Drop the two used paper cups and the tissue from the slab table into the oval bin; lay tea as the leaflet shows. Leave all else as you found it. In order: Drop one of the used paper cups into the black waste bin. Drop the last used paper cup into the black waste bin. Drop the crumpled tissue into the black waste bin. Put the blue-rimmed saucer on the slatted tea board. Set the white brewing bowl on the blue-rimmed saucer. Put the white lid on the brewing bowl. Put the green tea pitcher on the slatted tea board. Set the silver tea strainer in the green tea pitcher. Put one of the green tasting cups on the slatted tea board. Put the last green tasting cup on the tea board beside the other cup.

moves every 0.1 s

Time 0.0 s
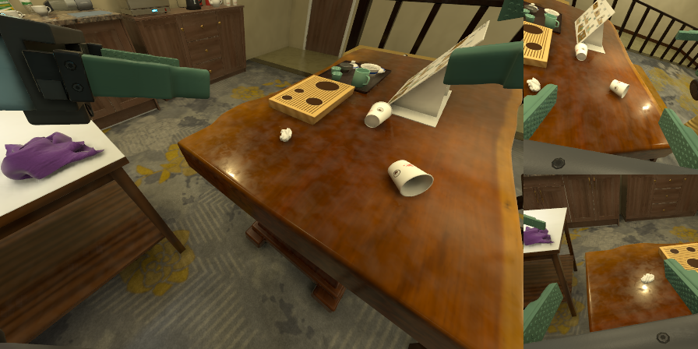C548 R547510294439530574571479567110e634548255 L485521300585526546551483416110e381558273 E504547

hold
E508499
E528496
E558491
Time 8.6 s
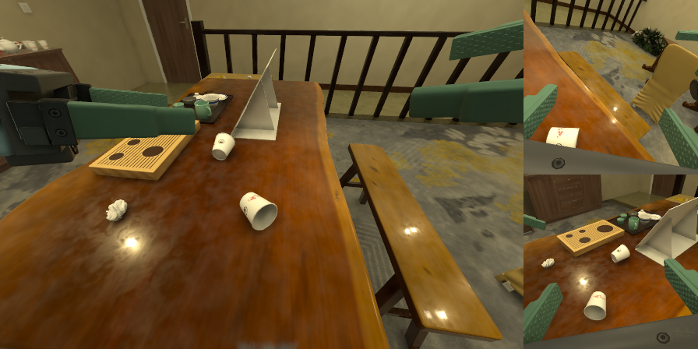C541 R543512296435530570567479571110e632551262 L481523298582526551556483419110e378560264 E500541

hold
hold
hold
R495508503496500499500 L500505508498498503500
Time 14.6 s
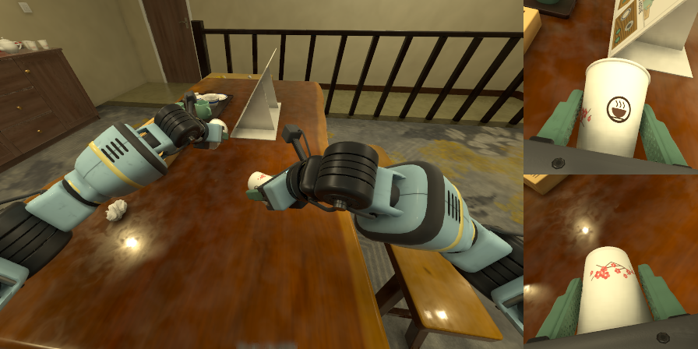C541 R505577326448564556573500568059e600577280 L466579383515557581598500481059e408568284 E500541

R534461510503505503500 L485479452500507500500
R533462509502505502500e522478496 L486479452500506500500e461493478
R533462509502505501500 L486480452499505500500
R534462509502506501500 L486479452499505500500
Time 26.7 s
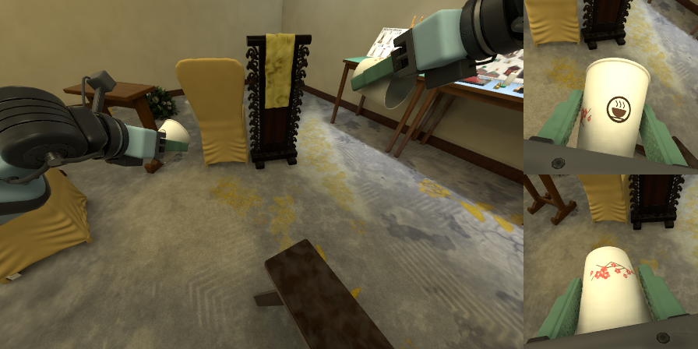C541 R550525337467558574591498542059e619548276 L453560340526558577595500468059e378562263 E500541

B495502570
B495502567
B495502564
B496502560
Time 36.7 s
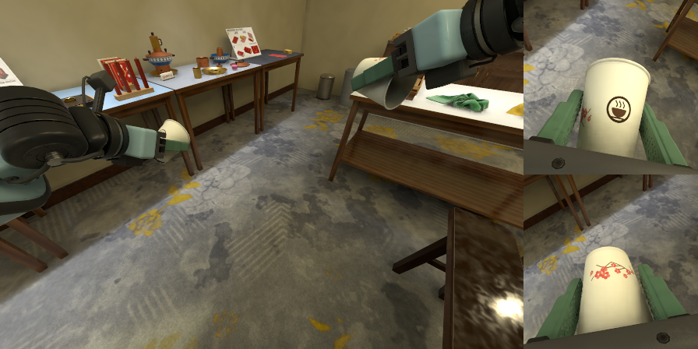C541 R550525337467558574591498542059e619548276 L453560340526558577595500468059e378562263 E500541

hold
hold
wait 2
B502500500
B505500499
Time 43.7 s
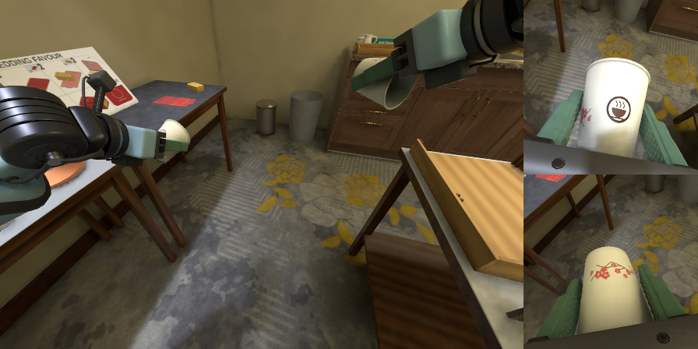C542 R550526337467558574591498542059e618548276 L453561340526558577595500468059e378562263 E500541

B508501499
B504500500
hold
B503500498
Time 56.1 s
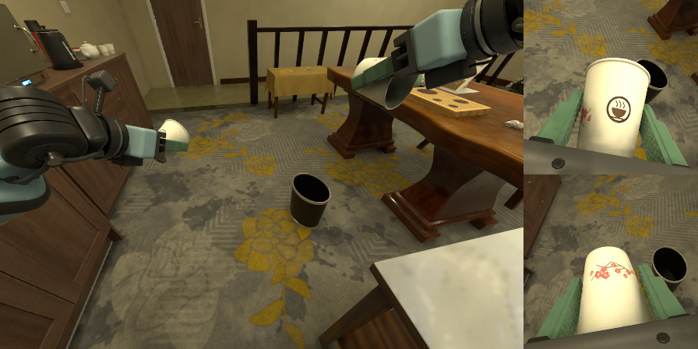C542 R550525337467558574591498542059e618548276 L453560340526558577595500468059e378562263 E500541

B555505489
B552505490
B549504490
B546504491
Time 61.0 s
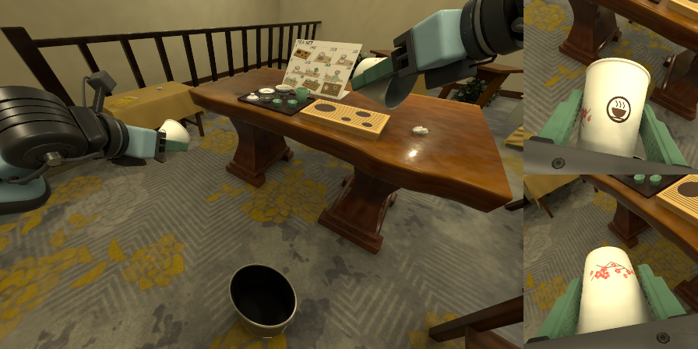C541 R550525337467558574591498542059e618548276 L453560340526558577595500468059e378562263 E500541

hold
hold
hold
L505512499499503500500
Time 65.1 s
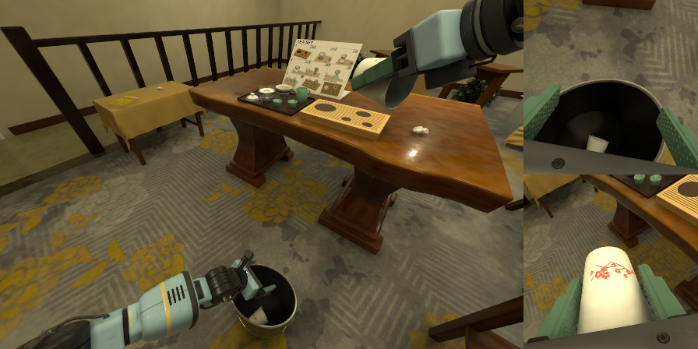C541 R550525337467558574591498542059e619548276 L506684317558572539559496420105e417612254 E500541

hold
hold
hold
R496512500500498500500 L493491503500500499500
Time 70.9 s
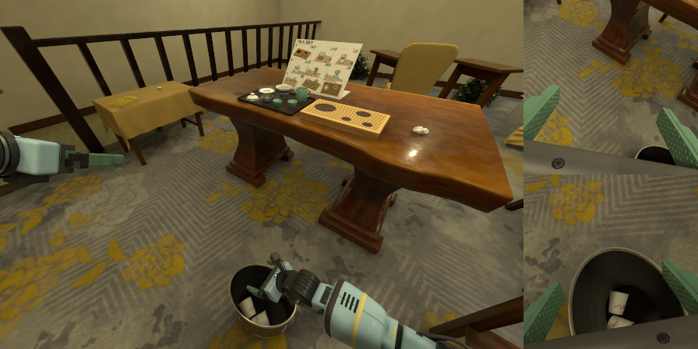C541 R501683317441569542560502580105e588617248 L417560329514560579598504480105e360550231 E500541

hold
hold
hold
R505489503500499501500
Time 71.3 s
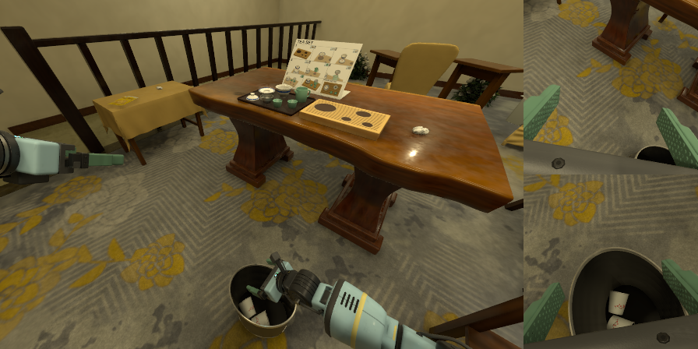C541 R501683317441569542560502580105e588617248 L417560329514560579598504480105e360550231 E500541

R510476507501499503500e519490507
R515463510502499504500e527485507
R518455510503499504500e531482507
R520451511503499504500e532480507
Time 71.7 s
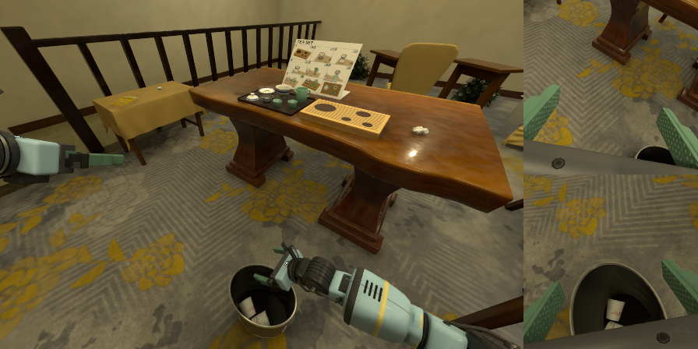C541 R508666322437564544559502581105e599611251 L417560329514560579598504480105e360550231 E500541

R520451509501499504500
R520450510
R520450511501500502500
R520451510501501501500
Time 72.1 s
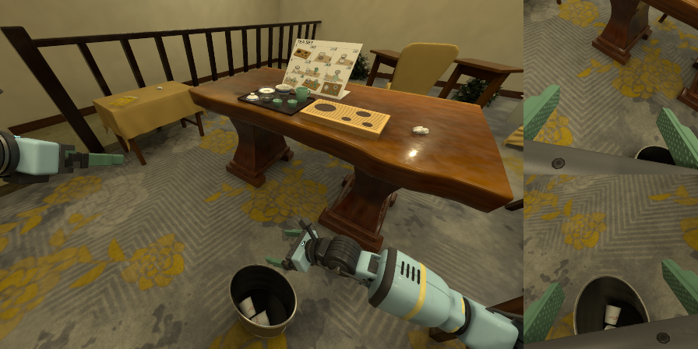C541 R518643326434561545558504581105e611602253 L417560329514560579598504480105e360550231 E500541

R520451510500502501500e521476505
R520451510500502501500e520475506
R521451510501503500500e519477504
R520451508500504500500e516478503
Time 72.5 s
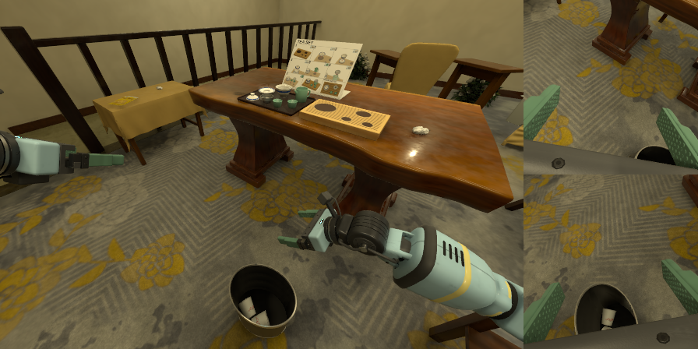C541 R527621330436560548562503579105e620591255 L417560329514560579598504480105e360551231 E500541

R520449509500505500500e515477503
R520450508501505499500
R520451507501506499500
R521450507501507499500
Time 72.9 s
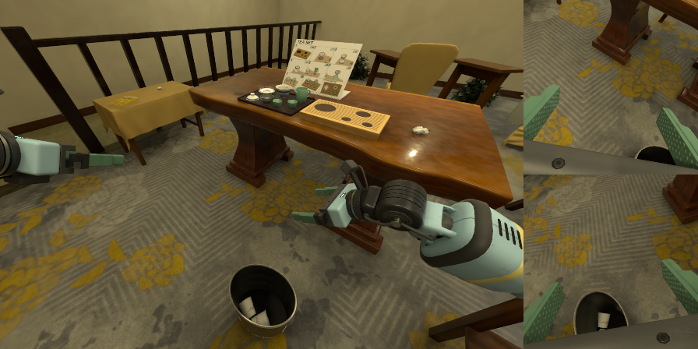C541 R536599333441560554568502573105e626582256 L417561329514560579598504480105e360551231 E500541

R521450507501507499500
R520450507501508499500e509476505
R520450507502509499500
R520450507502509499500
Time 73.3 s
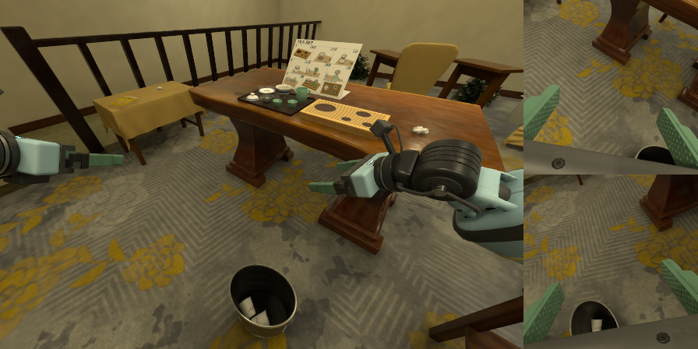C541 R545577336449560562577499564105e630572258 L417561329514560579598504480105e360551231 E500541

R520451506502509499500
R517459505502508499500
R512471503502506500500
R507484502
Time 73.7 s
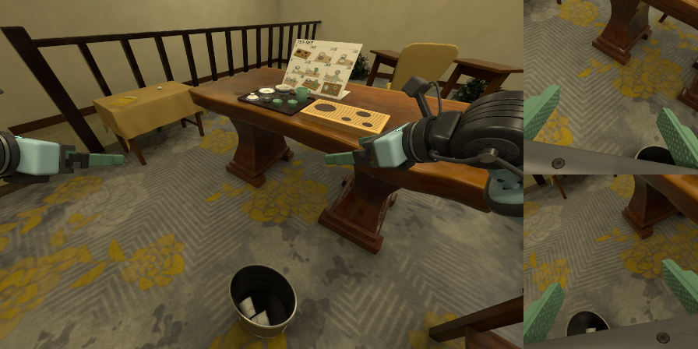C541 R551561338456558569583497555105e631565261 L417561329514560579598504480105e360551231 E500541

hold
hold
R499500500
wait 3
B502503501
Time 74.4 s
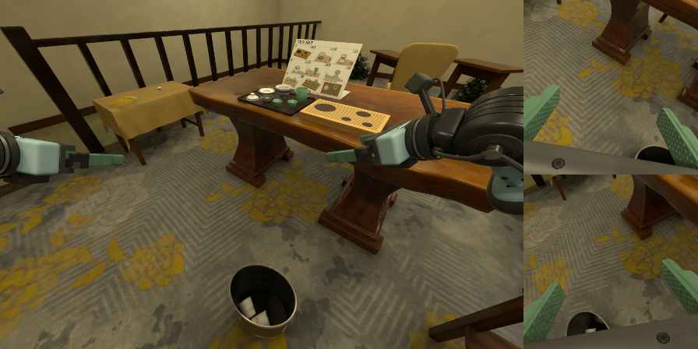C541 R551560338456558569583497555105e631564261 L417561329514560579598504480105e360551231 E500541

B505507501
B508510501
B510513502
B512517503
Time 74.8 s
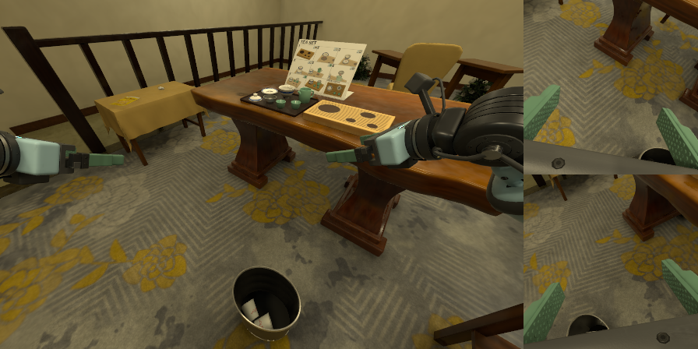C541 R551560338456558569583497555105e631564261 L417560329514560579598504480105e360551231 E500541

B515520503
B517523503
B519525504
B520528504
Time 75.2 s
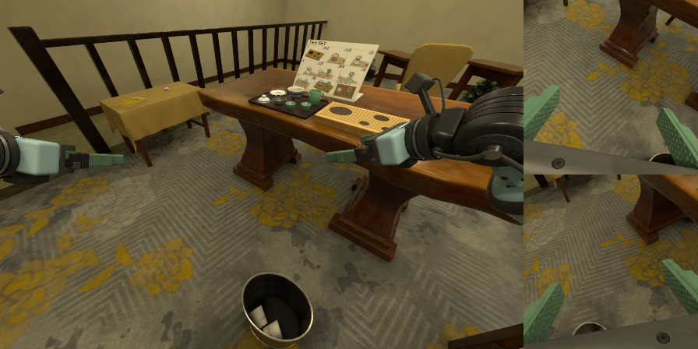C541 R551560338456558569583497555105e630564261 L417560329514560579598504480105e360551231 E500541

B522530505
B524532505
B525534505
B526535505
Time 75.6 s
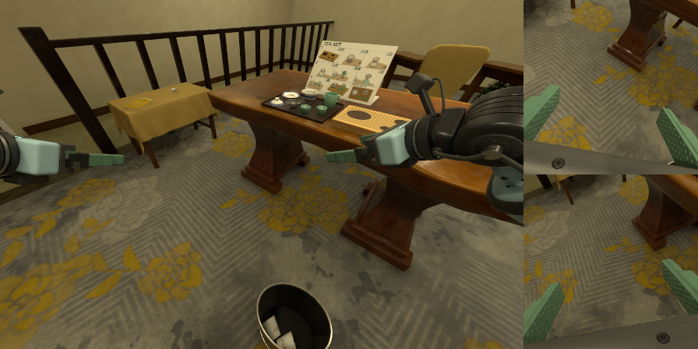C542 R551560338456558569583497555105e631564261 L417560329514560579598504480105e360551231 E500541

B527537506
B528538506
B528538506
B529538506
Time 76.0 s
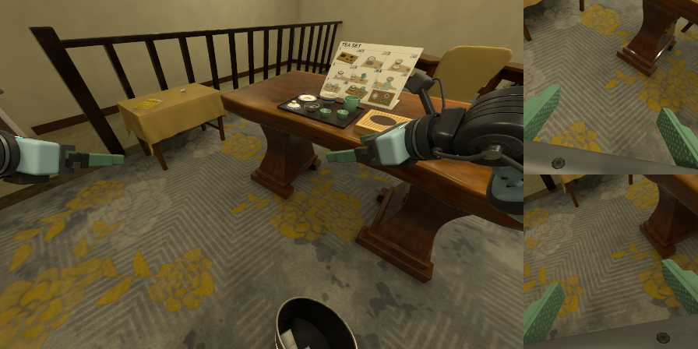C542 R551560338456558569583497555105e631564261 L417561329514560579598504480105e360551231 E500541

B529538506
B528538506
B528538505
B527537505
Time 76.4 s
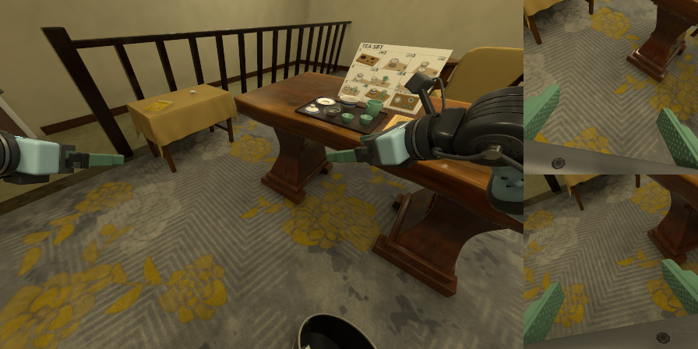C541 R551560338456558569583497555105e631564261 L417560329514560579598504480105e360551231 E500541

B526535506
B525533506
B524532505
B522530504
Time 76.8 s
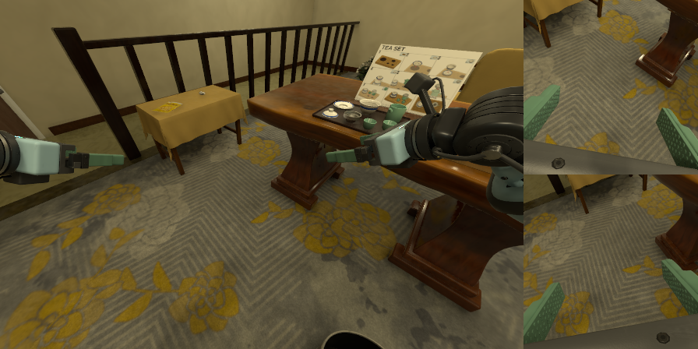C541 R551560338456558569583497555105e631564261 L417560329514560579598504480105e360551231 E500541

B521528504
B519526504
B517523503
B514519503
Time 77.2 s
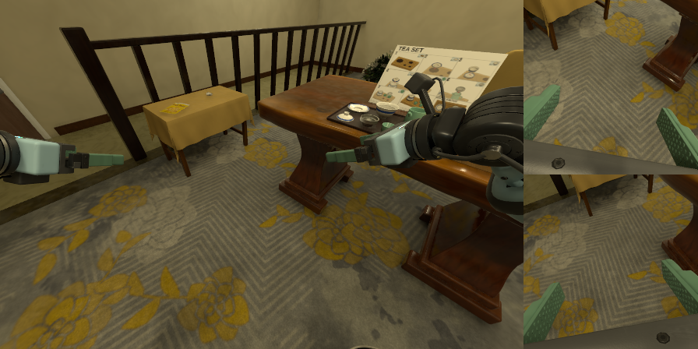C542 R551560338456558569583497555105e631564260 L417561329514560579598504480105e360550231 E500541

B512516503
B510513502
B508510501
B505507501
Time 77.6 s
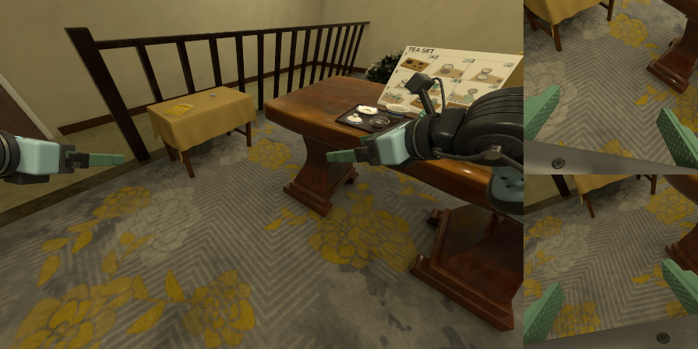C542 R551560338456558569583497555105e631564260 L417561329514560579598504480105e360550231 E500541

B502504501
hold
hold
hold
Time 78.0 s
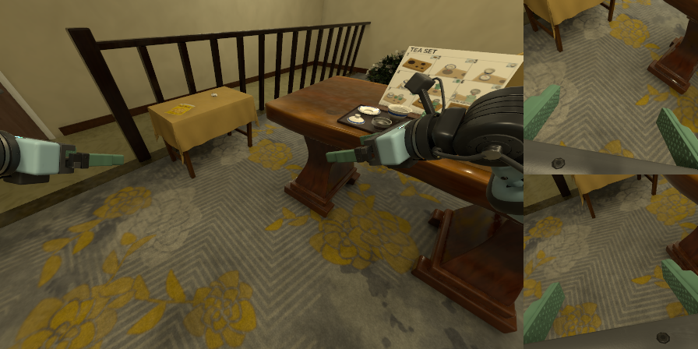C541 R551560338456558569583497555105e631564261 L417560329514560579598504480105e360551231 E500541

hold
hold
hold
B503501497
B508503493
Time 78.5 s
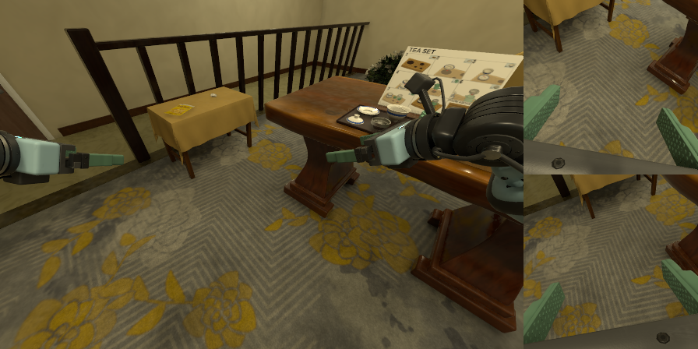C541 R551560338456558569583497555105e630564261 L417560329514560579598504480105e360551231 E500541

B513505488
B518506483
B523508479
B527510475
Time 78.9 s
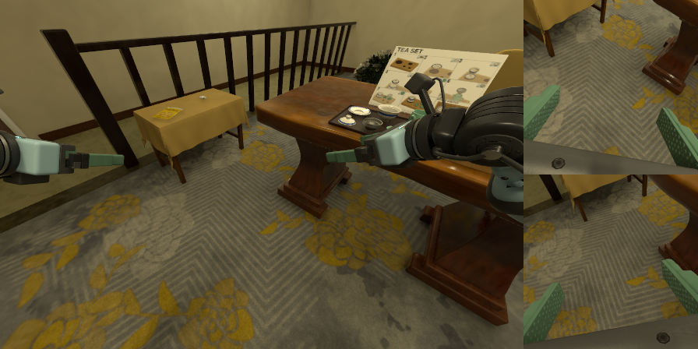C541 R551560338456558569583497555105e630564261 L417560329514560579598504480105e360551229 E500541

B532511470
B537512465
B541514462
B545515458
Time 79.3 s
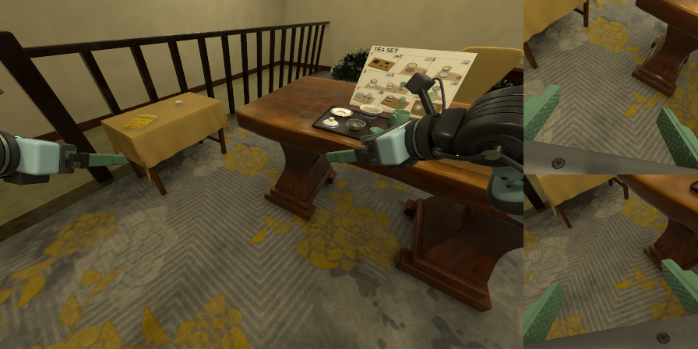C541 R551560338456558569583497555105e630564260 L417560329514560579598504480105e360551227 E500541

B548516455
B552517452
B555518449
B558518445
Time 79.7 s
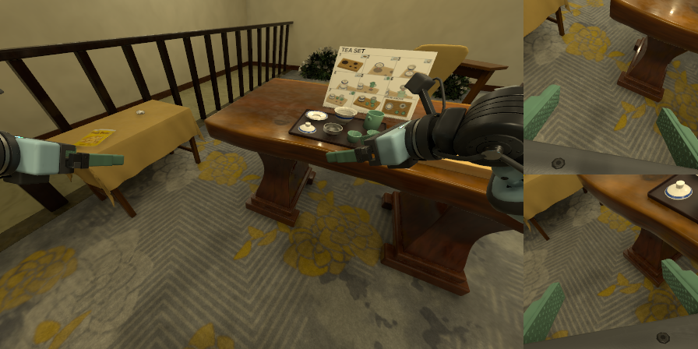C541 R551560338456558569583497555105e630564260 L417561329514560579598504480105e360551225 E500541

B561519443
B564520441
B566520440
B567521438
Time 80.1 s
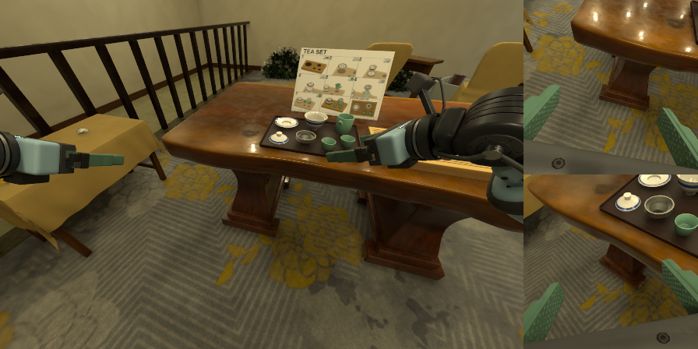C541 R551560338456558569583497555105e631564260 L417561329514560579598504480105e360551224 E500541

B568521436
B569521435
B570522435
B570522436
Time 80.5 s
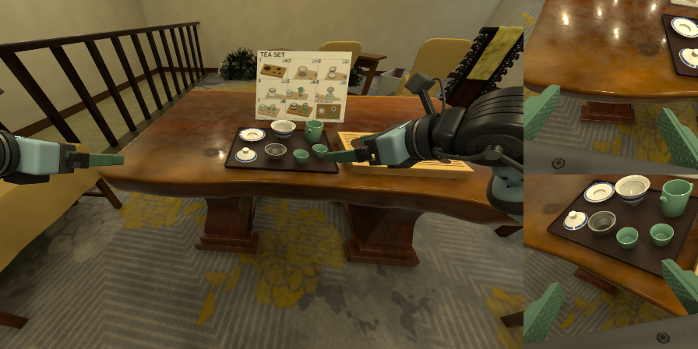C541 R551560338456558569583497555105e630564260 L417561329514560579598504480105e360551224 E500541

B570521436
B568521437
B567521437
B566521439
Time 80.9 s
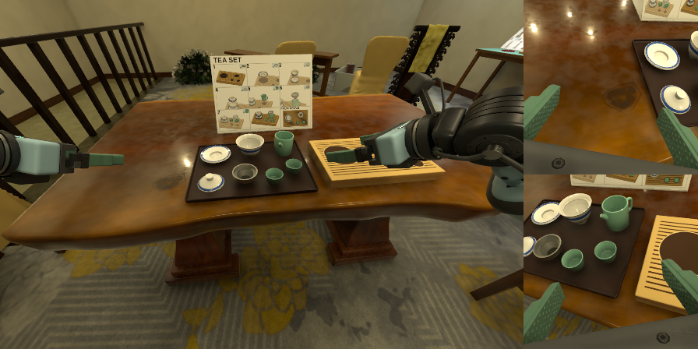C541 R551560338456558569583497555105e630564260 L417561329514560579598504480105e360551224 E500541

B565520440
B563520442
B560519444
B557518447
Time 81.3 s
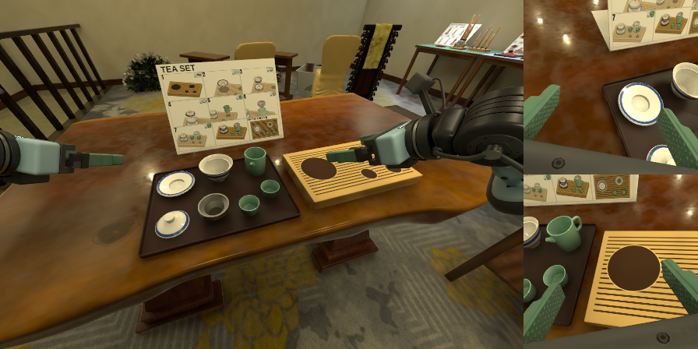C542 R551560338456558569583497555105e631564260 L417561329514560579598504480105e360551225 E500541

B553517450
B550516453
B547516456
B543515460
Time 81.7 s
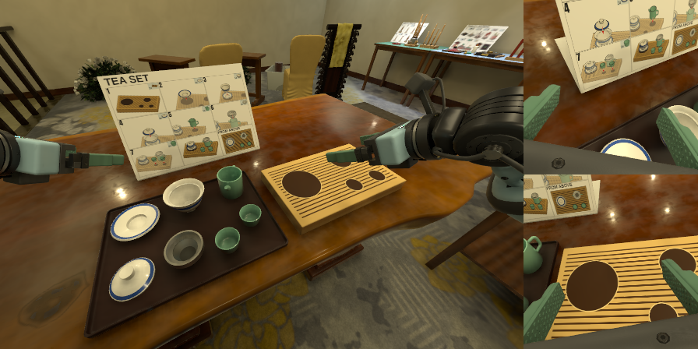C542 R551560338456558569583497555105e631564260 L417561329514560579598504480105e360550227 E500541

B539513464
B535512468
B530510472
B525509476
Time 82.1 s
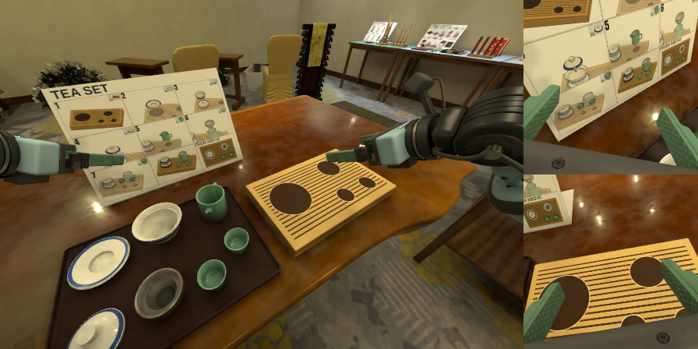C542 R551560338456558569583497555105e631564260 L417561329514560579598504480105e360550228 E500541

B520507481
B515505486
B510504490
B505502495
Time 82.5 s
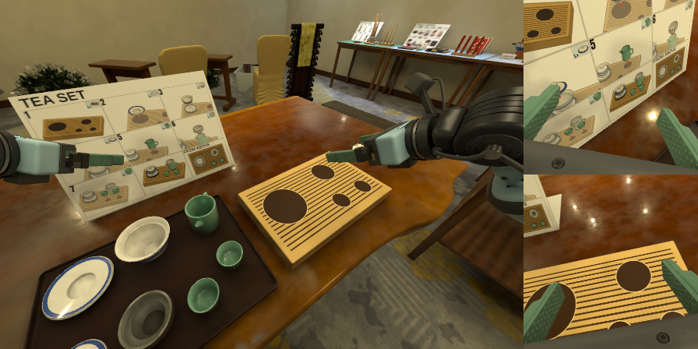C542 R551560338456558569583497555105e631564260 L417561329514560579598504480105e360550230 E500541

hold
hold
hold
hold
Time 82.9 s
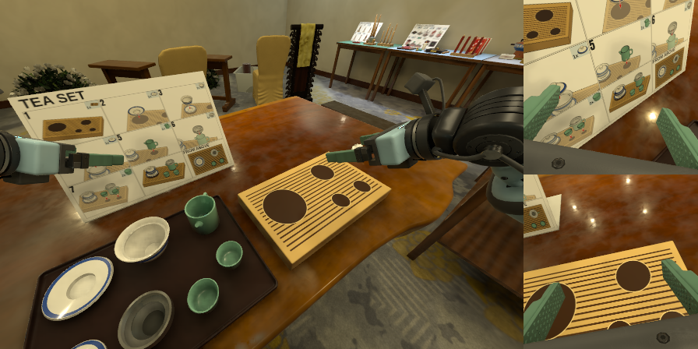C541 R551560338456558569583497555105e631564261 L417560329514560579598504480105e360551231 E500541

hold
R507504509500502500480
R515508519500504501500
R523513528500506501500
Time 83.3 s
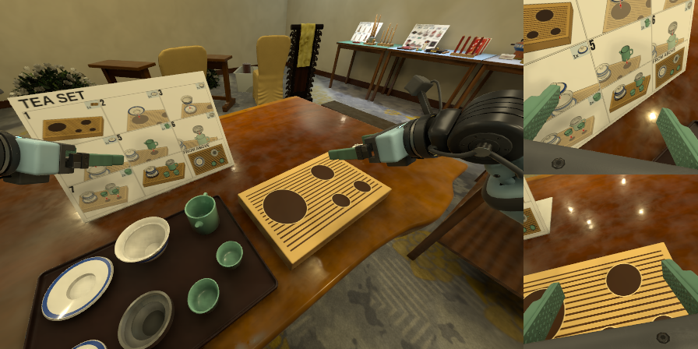C541 R556563344459558571585498552105e631565260 L417561329514560579598504480105e360551231 E500541

R529516535500507501500
R531517538500508501500
R531518538500508501500
R532518538501508501500
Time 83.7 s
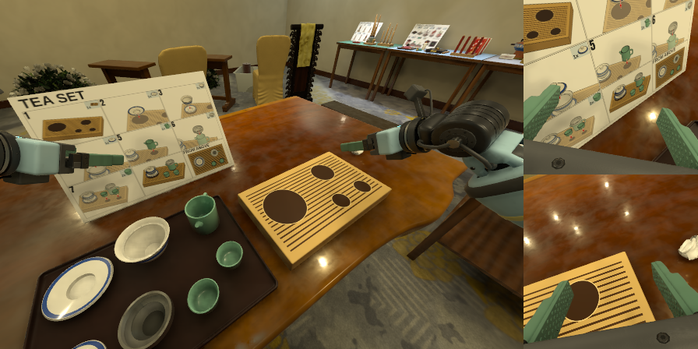C541 R569571360466557575591500542085e629568261 L417561329514560579598504480105e360551231 E500541

R533517538502508501500
R533517538502508501500
R533516537502508501500
R532516537503508501500
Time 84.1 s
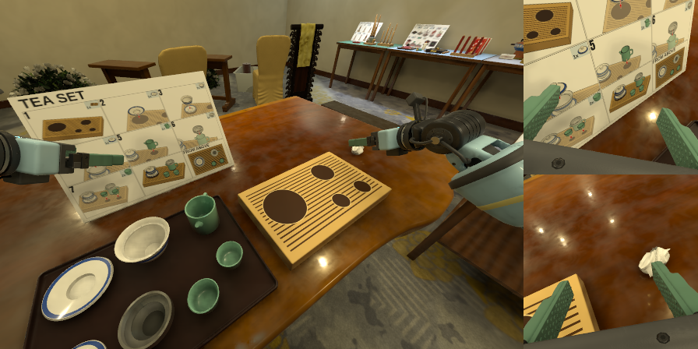C541 R584578377474555580595500531085e625571264 L417561329514560579598504480105e360551231 E500541

R531515536504507501500
R526512529504506501500
R520508521504505500500
R511503511
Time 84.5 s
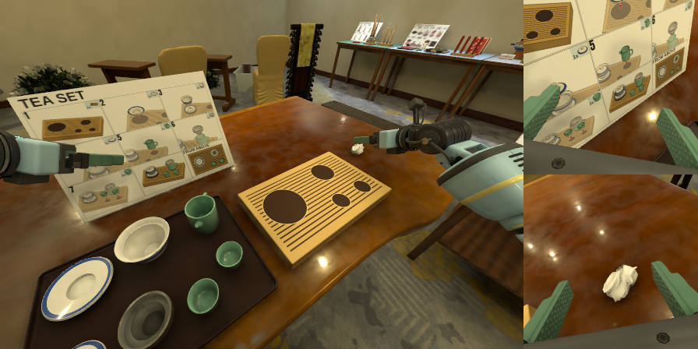C541 R594583388480550584597500523085e621572268 L417561329514560579598504480105e360551231 E500541

R503501504501501500500
hold
R500500500
R500501500
R499511505
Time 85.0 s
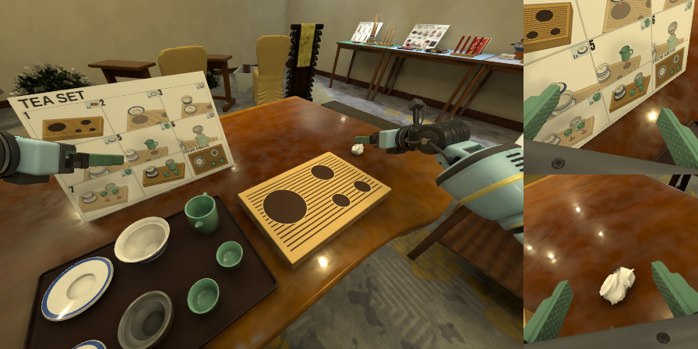C541 R595583389480550584597500523085e620572269 L417561329514560579598504480105e360551231 E500541

R498521510
R497527514500501500500
R497527517
R496523517
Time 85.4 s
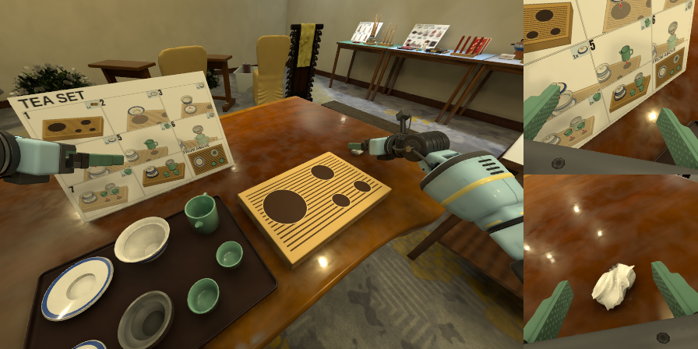C541 R594594394481550585598500522085e614575272 L417561329514560579598504480105e360551231 E500541

R497516515
R498507508500500500500
R499502502
hold
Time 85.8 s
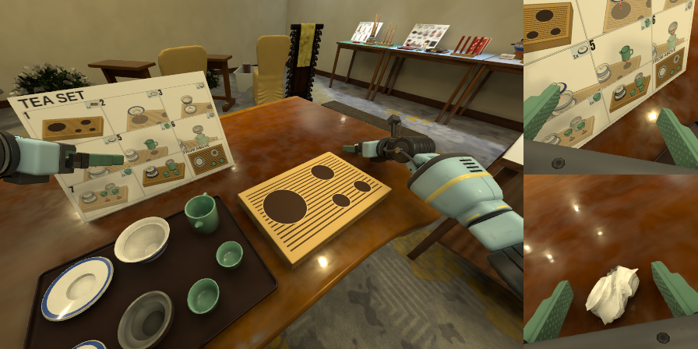C541 R593599398481550584598500522085e609576276 L417561329514560579598504480105e360551231 E500541

R500500500500500500460
R500500500500500500460
R500500500500500500460
R500500500500500500460
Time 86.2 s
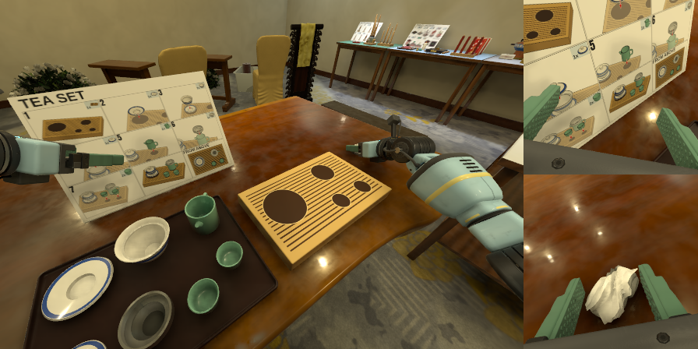C541 R593599398481550584598500522053e609576276 L417561329514560579598504480105e360551231 E500541

R500500500500500500461
hold
hold
R500500500500500500496
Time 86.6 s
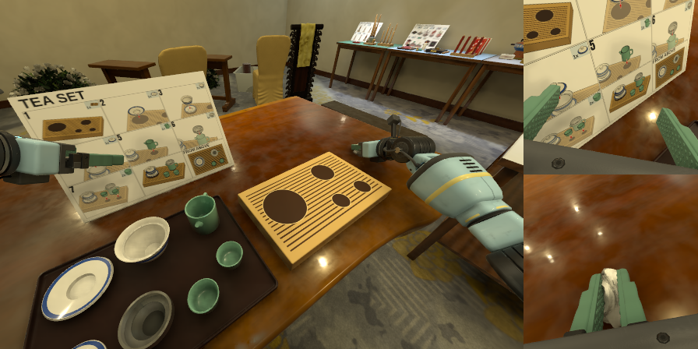C541 R593599399481550585598500522015e609576276 L417561329514560579598504480105e360551231 E500541

hold
R500501500500500500493
hold
R501501500500500500506
